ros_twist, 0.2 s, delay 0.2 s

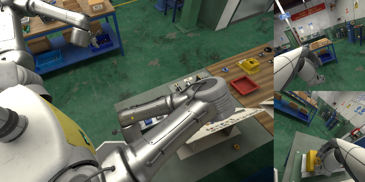R 355 -57 107, 1 0 -100, 79 61 0, 25, tips 15 30 134, 26 72 135, 7 70 135, -11 43 71. L 500 419 361, 35 15 -93, -25 -94 -25, 33, tips 15 -26 134, 26 -75 135, 7 -75 135, -11 -43 71. Base. Camera 216 -300 880, 33 44 -84, 71 -70 -9

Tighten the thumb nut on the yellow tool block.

right_twist: {linear: {x: 0.002, y: -0.004, z: -0.001}, angular: {x: 0.00, y: 0.00, z: 0.00}}
right_gripper: {position: 0.022}
right_thumb: {thumb_x: -0.001, thumb_y: 0.005, thumb_z: -0.002}
right_index: {index_x: 0.000, index_y: -0.003, index_z: 0.003}
right_middle: {middle_x: 0.002, middle_y: 0.005, middle_z: -0.001}
right_ring: {ring_x: 0.000, ring_y: 0.000, ring_z: 0.000}
left_twist: {linear: {x: 0.002, y: -0.005, z: 0.001}, angular: {x: 0.00, y: 0.00, z: 0.00}}
left_gripper: {position: 0.033}
left_thumb: {thumb_x: 0.000, thumb_y: 0.000, thumb_z: 0.000}
left_index: {index_x: 0.000, index_y: 0.000, index_z: 0.000}
left_middle: {middle_x: 0.000, middle_y: 0.000, middle_z: 0.000}
left_ring: {ring_x: 0.000, ring_y: 0.000, ring_z: 0.000}
cmd_vel: {linear: {x: 0.000, y: 0.000}, angular: {z: 0.00}}
